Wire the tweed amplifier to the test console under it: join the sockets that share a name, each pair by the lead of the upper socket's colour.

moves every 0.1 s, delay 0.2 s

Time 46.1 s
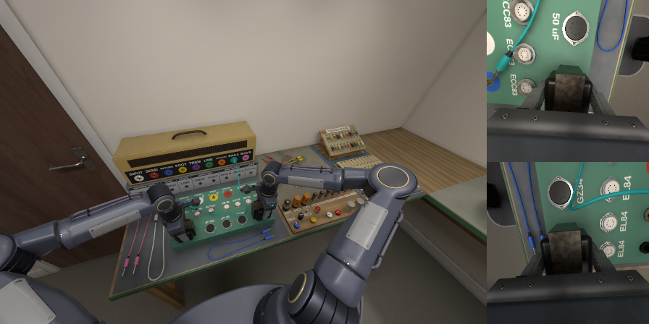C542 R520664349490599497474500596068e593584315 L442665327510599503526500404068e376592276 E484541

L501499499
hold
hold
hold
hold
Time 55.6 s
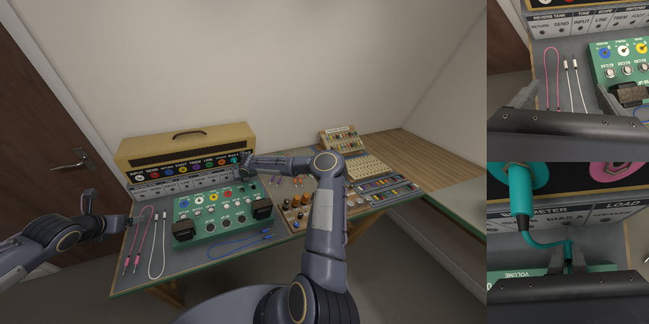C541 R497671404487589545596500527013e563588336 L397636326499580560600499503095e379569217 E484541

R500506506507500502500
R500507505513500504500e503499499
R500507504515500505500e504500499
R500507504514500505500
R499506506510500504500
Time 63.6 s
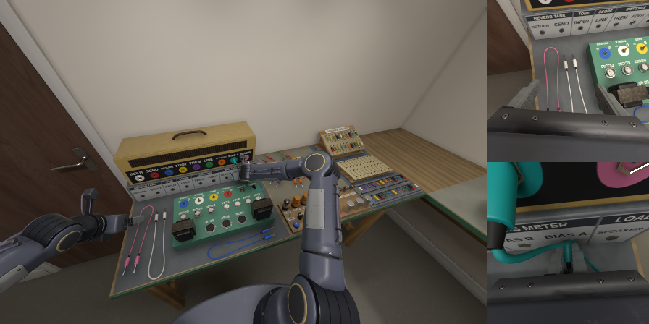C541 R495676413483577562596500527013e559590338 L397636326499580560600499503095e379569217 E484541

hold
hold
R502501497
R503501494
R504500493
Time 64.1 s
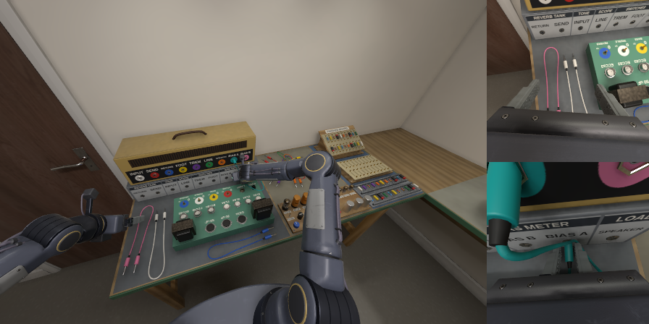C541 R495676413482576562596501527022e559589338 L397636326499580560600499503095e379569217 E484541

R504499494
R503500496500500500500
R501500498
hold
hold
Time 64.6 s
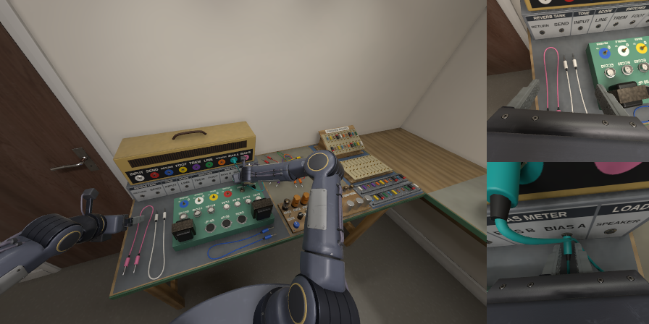C541 R496676410482576562596501527022e561588337 L397636326499580560600499503095e379569217 E484541

R501499500
R501498500500500500477
R501498500
hold
hold
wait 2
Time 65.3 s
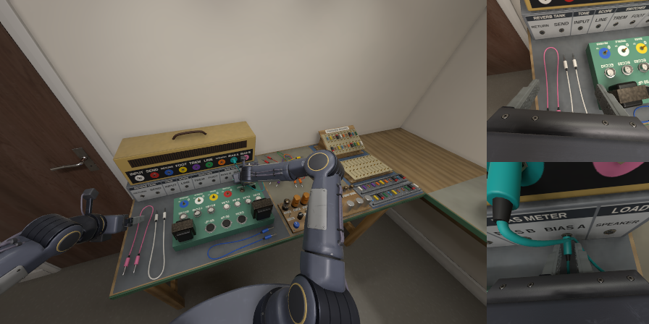C541 R496675410482577562596500527023e561588337 L397636326499580560600499503095e379569217 E484541

hold
hold
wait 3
R499499503
R498499507
R497500511
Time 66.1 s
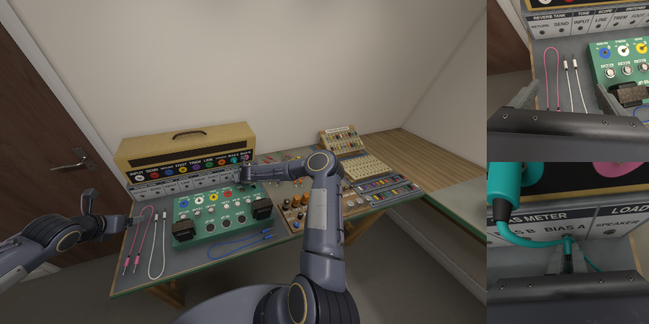C541 R496675410482577562596500527013e561588337 L397636326499580560600499503095e379569217 E484541

R496500514
R497500512
hold
hold
R499499506
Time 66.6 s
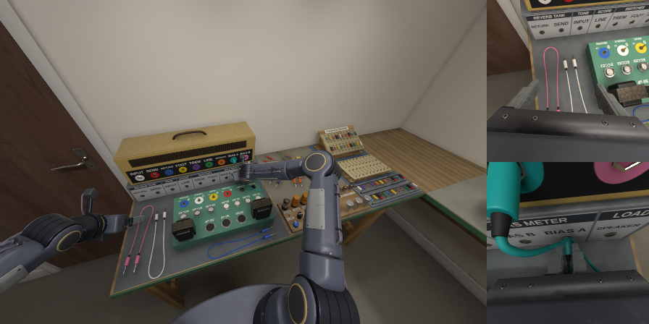C541 R495676413482578560596500527013e559589339 L397636326499580560600499503095e379569218 E484541

R500499501502500501515
R500499500
R500499501
hold
hold
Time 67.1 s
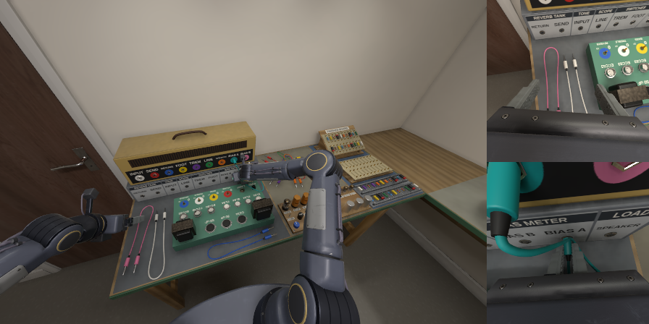C541 R496676411482577561596501527013e560588337 L397636326499580560600499503095e379569217 E484541

hold
R501499498 L500499498501499500500
R503492493 L495499496501495500500
R505483486 L490499494500490500500
R507471482 L488499494500481501500
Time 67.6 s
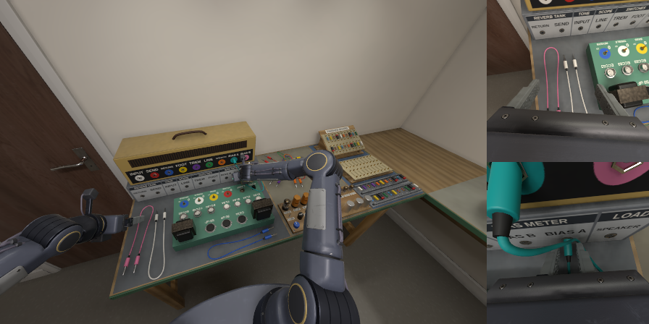C541 R495675412482577562596501527027e560588337 L397636326499580560600499503095e379569217 E484541

R510463480500499500500 L489499495501473501460
R512456483 L490499495501469501460e549455526
R513454485499499499500 L491499494501468500460e535471527
R513453485499498499500 L490498494502467500500e510490524
R516454483 L490498493502467501460e486505523
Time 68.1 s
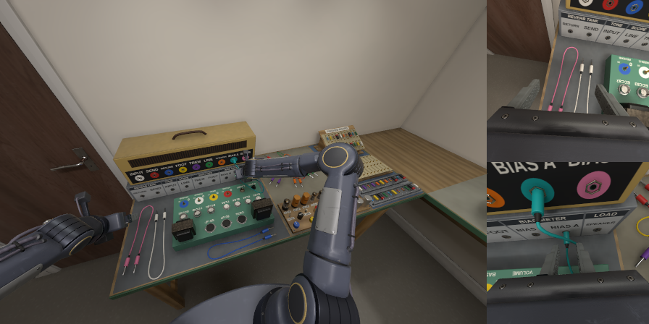C541 R499659403481576562596501528028e565574328 L391636323475579556591500541095e397552223 E484541

R522463477499498500500 L491499492501467501460e474514526
R528471471499497500500 L491499492501467501473e473518531
R532484467499496500500 L493499492501468501500
R535492464499496499500 L493499492500467502500
R536498463498496499500 L494499491500468502500
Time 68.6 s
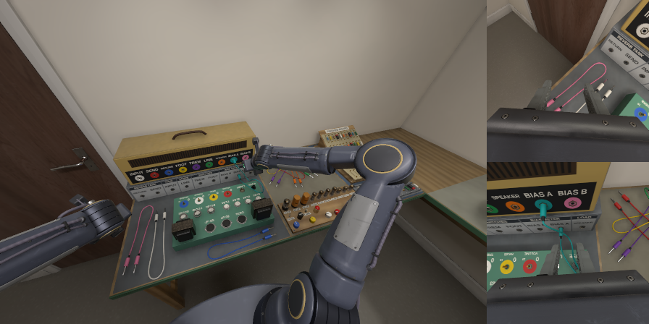C541 R510638392480578560595500532028e575560308 L385636320446577532551499586055e392553236 E484541

R536500463498496500500 L494499491500467501500
R534500464498497500500 L494499490500467501500e491516532
R530500468499497499500 L495500490499468502500e492517530
R522501477 L496500491499468502500e500511527
R514501486499498500500 L497501492499468501500e509501524
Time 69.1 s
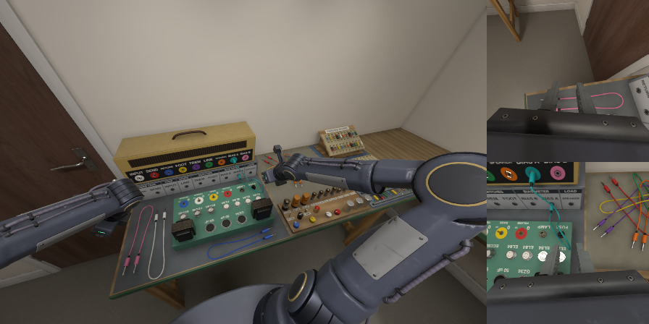C541 R528636372476579556592501538028e578549282 L381636316435576494491500600028e386561255 E484541

R507499493 L498504492499468501500e513497523
L500509492499468501500e514499524
L501516493499468501500e512503525
L502522494499468501500e511507527
L504528495499468501500e509511528
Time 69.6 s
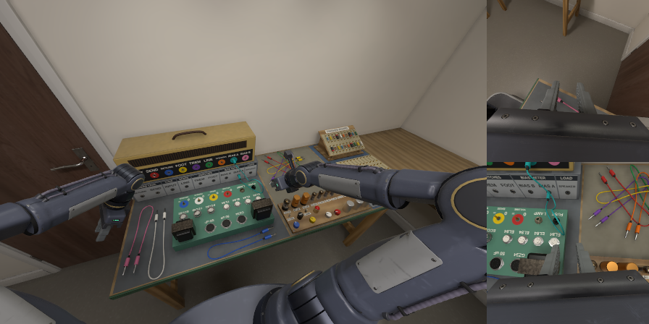C541 R535636365475580555591500541028e575545273 L380638312449574456435501576028e391563268 E484541

L505533496499469501500e508514528
L505535497499468501500e507517528
L506535498499468500500e506519527
L506534499499471500500e506519524
L505533499499474500500e505520522
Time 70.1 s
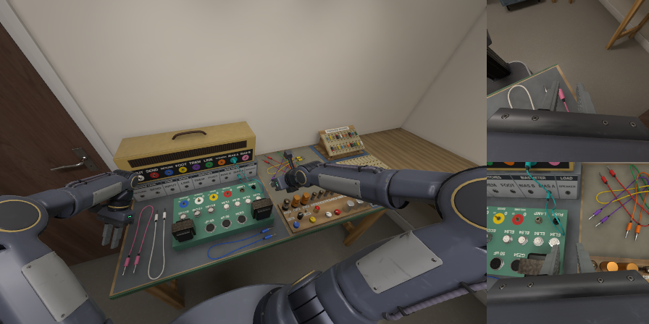C541 R535636365475580555591500541028e576545273 L382654310484572432403500524028e396570284 E484541

L503526499500483500500e506515517
L502518499501492500500e506510512
L501509499e504505507
L500503499
hold
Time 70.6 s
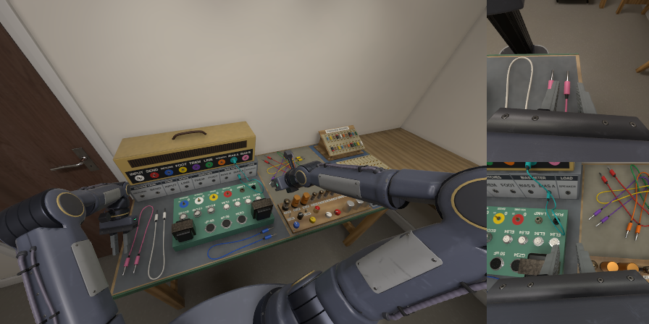C541 R535636365475580555591500541028e576545273 L384670310511571430401500484028e399578294 E484541

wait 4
R500499498
L499499499
hold
hold
hold
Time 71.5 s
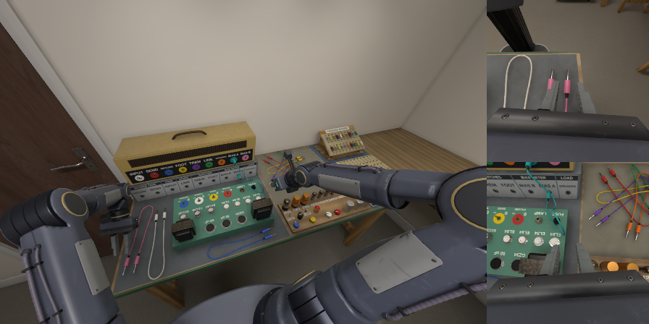C541 R535636365475580555591500541028e575545273 L384671310511571431401500484028e400579294 E484541

L502509495e502504504
L502518491500499500500e505506508
L502524492e507511513
L501524496e508513514
L500519498e506513512
L500513499e504509508
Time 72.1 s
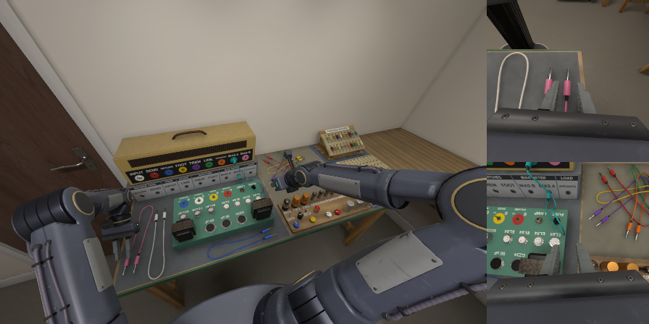C541 R535636365475580555591500541028e575545273 L384678307512571431401501483028e402581297 E484541

R501499498 L500506499e502505505
L501504499500500500472
hold
hold
hold
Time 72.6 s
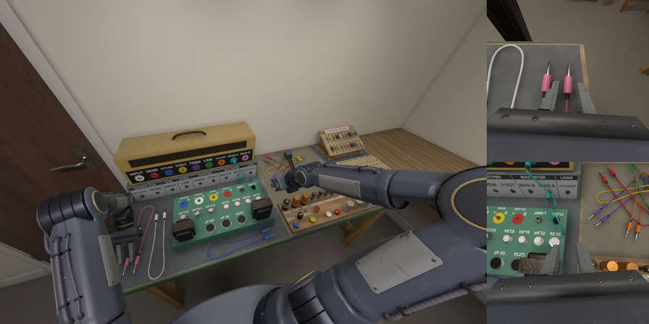C541 R535636365475580555591500541028e575545273 L384683307512570430401500483028e404585301 E484541

hold
L500504498
hold
hold
L500492500501503500500e509493501
L499478501501505500500e516483499
